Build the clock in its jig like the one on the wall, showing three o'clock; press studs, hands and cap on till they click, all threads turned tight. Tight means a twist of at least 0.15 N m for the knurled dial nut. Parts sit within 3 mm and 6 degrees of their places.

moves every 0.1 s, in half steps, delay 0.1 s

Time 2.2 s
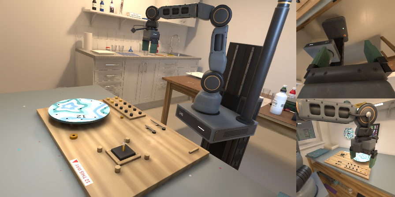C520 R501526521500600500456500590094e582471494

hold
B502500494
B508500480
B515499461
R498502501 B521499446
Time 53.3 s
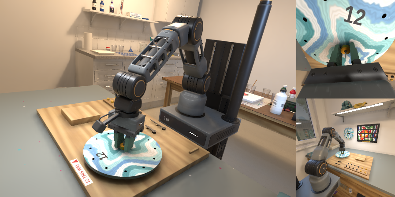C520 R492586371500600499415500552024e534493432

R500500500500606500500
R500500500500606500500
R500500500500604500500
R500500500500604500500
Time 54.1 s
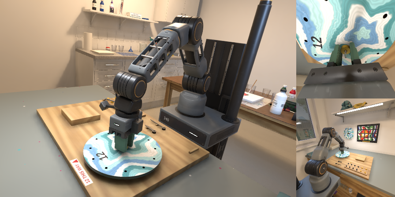C520 R492586371499600500553500585024e534493432

R500502500500604500500
R500502500500606500500
R500502500500606500500
R500502500500606500500
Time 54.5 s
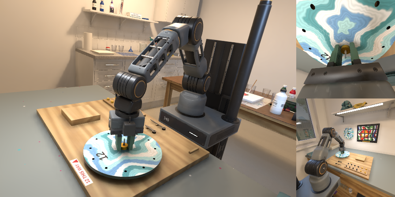C520 R492586371500600500597500524024e534493432

R500502500500606500500
R500502500500582500500
R500502500500540500500
hold
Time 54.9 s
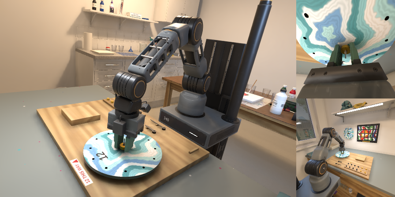C520 R492586371500600500591500460024e534493432

hold
R500502500500500500510
R500502500500500500509
hold
hold
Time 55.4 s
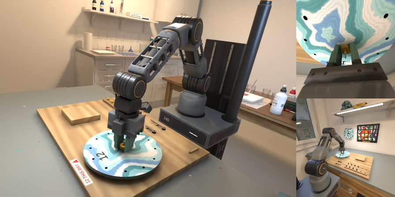C520 R492586371500600501591500458030e534493432

R500498500500492500500
R500498500500456500500
R500498500500416500500
R500500500500398500500
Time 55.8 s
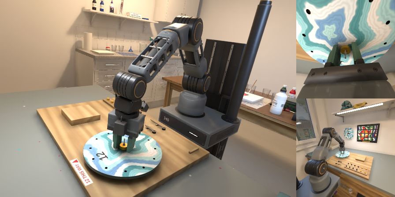C520 R492586371500600501598500479033e534493432

R500500500498396499500
R498500499500394500500
R498500499500394500500
R500500500500394500500
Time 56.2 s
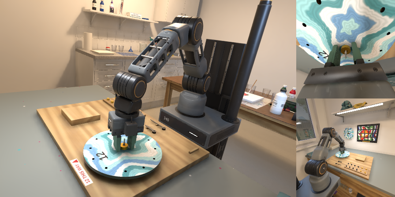C520 R492586371499600500584500554033e534493432

R500500500500396500500
R500498500500396500500
R500500500501394498500
R499500502500396500500
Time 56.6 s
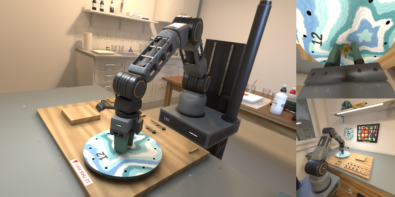C520 R492586371500600500521500598033e534493432

R500500500500396500500
R500498500500394500500
R500500500500394500500
R500500500500394500500
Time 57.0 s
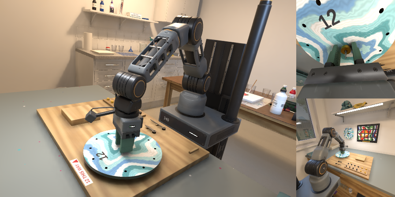C520 R492586371500600500446500584033e534493432

R500500500500394500500
R500500500500394500500
R500500500500396500500
R500500500500396500500
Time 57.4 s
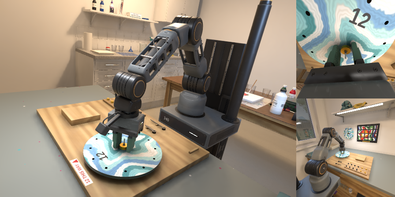C520 R492586371500600500402500522033e534493432

R500500500500394500500
R500498500500394500500
R500498500500394500500
R500500500500394500500
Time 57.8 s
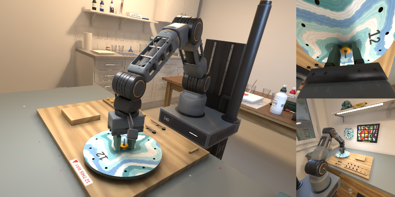C520 R492586371501600500416500446033e534493432

R500500500500396500500
R500500500500394500500
R500500500500394500500
R499500502500396500500
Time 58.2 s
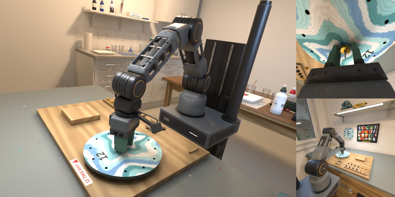C520 R492586371500600500478500402033e534493432

R499500502500402500500
R500500500500438500500
hold
R500500500500496500500
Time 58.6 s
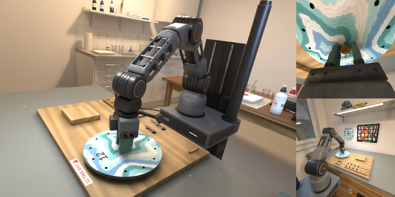C520 R492586371500600501534501406033e534493432

hold
hold
R500500500500502500467
hold
hold
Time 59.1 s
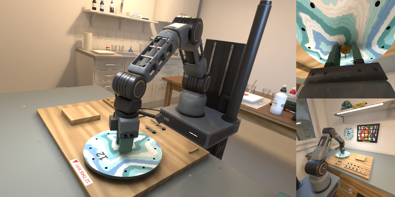C520 R492586371500600501534501406033e534493432

hold
hold
hold
R500498500500506500500
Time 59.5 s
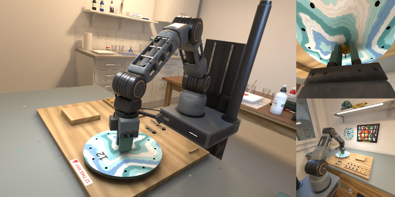C520 R492586371500600501534501406024e534493432

R500498500500542500500
R500500500500582500500
R500500500500602500500
R500500500500606500500
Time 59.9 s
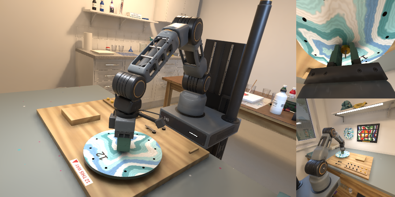C520 R492586371500600501494501400024e534493432

R500500500499604502500
R500500500499606502500
R500500500500606500500
R500500500500606500500
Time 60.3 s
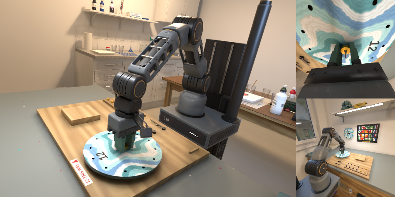C520 R492586371500600500425500434024e534493432

R500500500500606500500
R500500500500606500500
R500500500500604500500
R500500500499604502500
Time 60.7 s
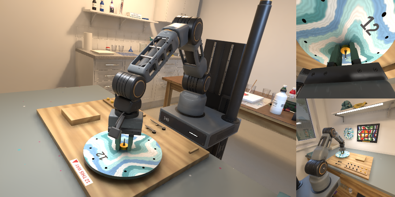C520 R492586371501600500400501506024e534493432

R500500500499604502500
R500500500500606500500
R500500500500606500500
R500500500500604500500
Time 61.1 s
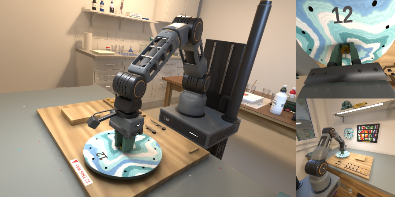C520 R492586371500600500434500575024e534493432

R500500500500606500500
R500500500500606500500
R500500500500606500500
R500500500500604500500
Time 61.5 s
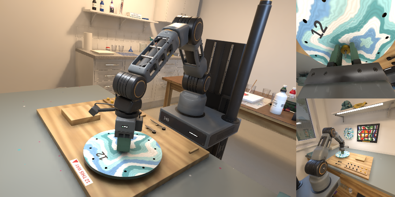C520 R492586371500600500506500600024e534493432

R500500500500606500500
R500500500500606500500
R500500500500606500500
R500500500500604500500
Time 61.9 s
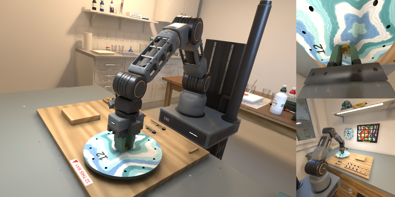C520 R492586371500600500575500566024e534493432

R500500500500606500500
R500500500500604500500
R500500500500604500500
R500500500500600500500
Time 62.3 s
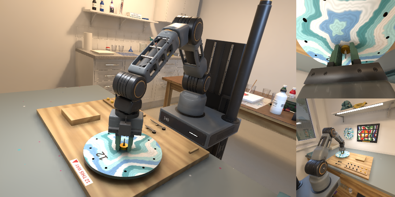C520 R492586371500600500600500495024e534493432

R500500500500564500500
hold
hold
R500500500500500500500
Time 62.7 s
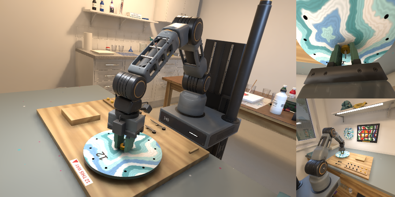C520 R492586371500600500591500458024e534493432

R500500500500500500510
R500500500500500500509
hold
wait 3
R500500500500492500500
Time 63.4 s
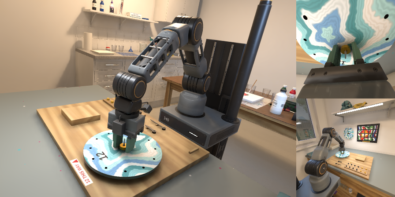C520 R492586371500600500591500458033e534493432

R500500500500456500500
R500500500500418500500
R500500500500400500500
R500498500500394500500
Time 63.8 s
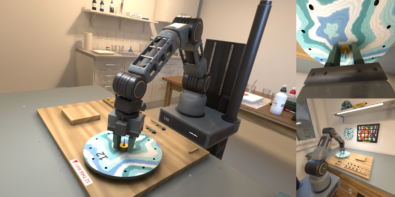C520 R492586371500600500599500488033e534493432

R500498500500394500500
R500500500500394500500
R500500500500394500500
R499500502500396500500
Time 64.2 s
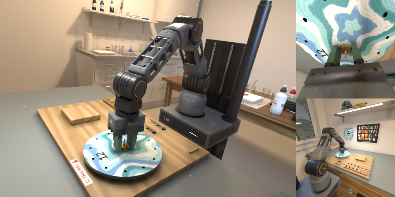C520 R492586371499600500578501562033e534493432

R499500502500396500500
R500500500501394498500
R500500500501394498500
R498500499500394500500
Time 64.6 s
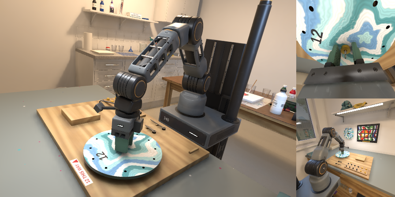C520 R492586371500600500512500599033e534493432

R500500500499396502500
R500500500500396500500
R500498500500394500500
R500498500500396500500
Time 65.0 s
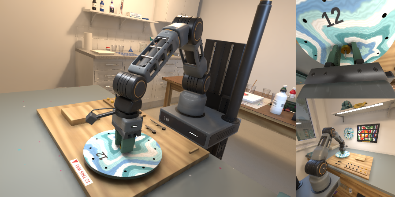C520 R492586371500600500438500578033e534493432

R500500500500396500500
R500500500500396500500
R500500500500394500500
R500500500500394500500
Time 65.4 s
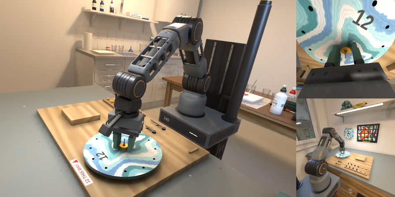C520 R492586371500600500401500512033e534493432

R500500500500396500500
R500500500500396500500
R500498500500396500500
R500498500500394500500
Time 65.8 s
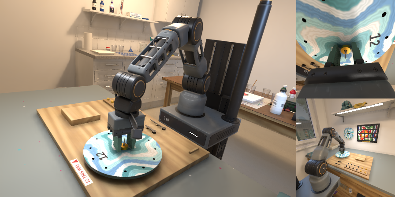C520 R492586371501600500421500439033e534493432

R500500500500394500500
R500500500500394500500
R500500500500396500500
R500500500500404500500
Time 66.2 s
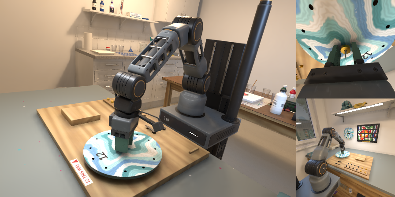C520 R492586371500600500489500401033e534493432

R500500500500438500500
hold
hold
hold
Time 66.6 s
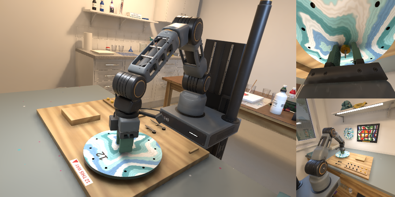C520 R492586371500600501535501406033e534493432

R499500502500500500467
hold
hold
hold
hold
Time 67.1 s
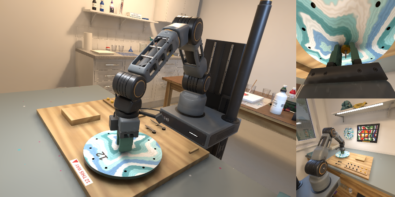C520 R492586371500600501535501406025e534493432

hold
R500500500500524500500
R500500500500566500500
R500500500500594500500
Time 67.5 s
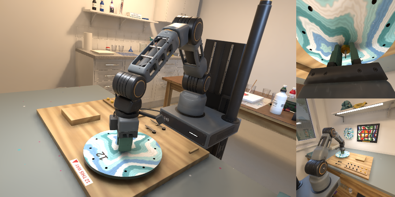C520 R492586371500600501522501402024e534493432

R500500500500602500500
R500500500500606500500
R500500500500606500500
R500500500500606500500
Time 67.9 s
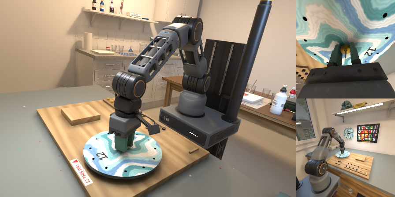C520 R492586371501600500447500415024e534493432

R500500500500604500500
R500500500500606500500
R500500500500606500500
R500500500500606500500
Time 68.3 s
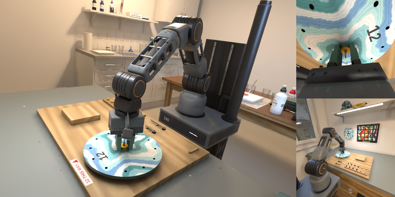C520 R492586371501600500403501476024e534493432

R500500500500604500500
R500500500500604500500
R500500500502606501500
R500500500502606501500
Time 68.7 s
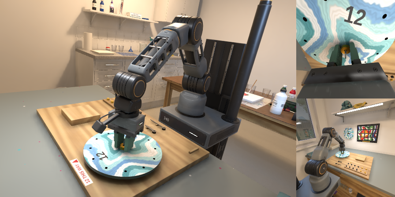C520 R492586371500600499414501552024e534493432

R500500500500606500500
R500500500500604500500
R500500500500606500500
R500500500500606500500
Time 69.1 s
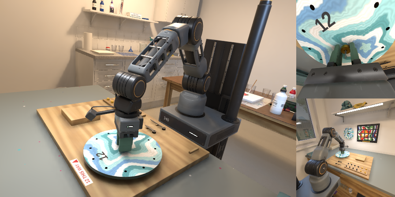C520 R492586371500600500476500597024e534493432

R500500500500604500500
R500500500500604500500
R500500500500604500500
R500500500500606500500
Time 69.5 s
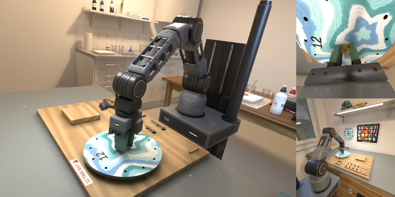C520 R492586371500600499552501586024e534493432

R500500500502606501500
R500500500500606500500
R500500500500606500500
R500500500500604500500
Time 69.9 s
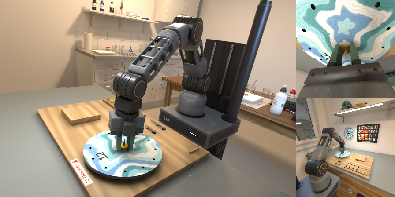C520 R492586371500600500597500524024e534493432

R500500500500606500500
R500500500500582500500
R500500500500540500500
R500500500500510500500
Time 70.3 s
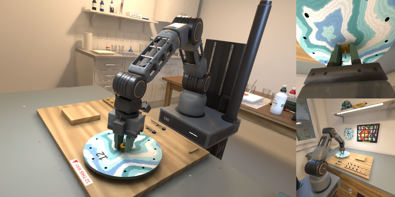C520 R492586371500600500592500460024e534493432

hold
hold
R500500500500500500510
R500500500500500500509
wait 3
